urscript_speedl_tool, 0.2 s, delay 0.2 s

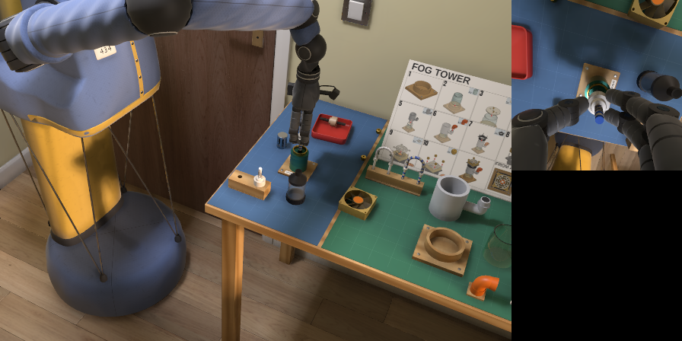R 165 933 1246, 1 100 -1, -25 -1 -97, 21, tips 0 -22 176, 15 21 178, -15 21 178. Base. Camera 1059, 3 65 76, 100 -4 0

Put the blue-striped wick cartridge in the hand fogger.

speedl(in_tool([0.000, 0.000, 0.046, 0.00, 0.00, 0.00]), a=5)
rq_move(245)
set_thumb([0.000, 0.000, 0.000])
set_index([0.000, 0.000, 0.000])
set_middle([0.000, 0.000, 0.000])
set_base([0.000, 0.000, 0.00])
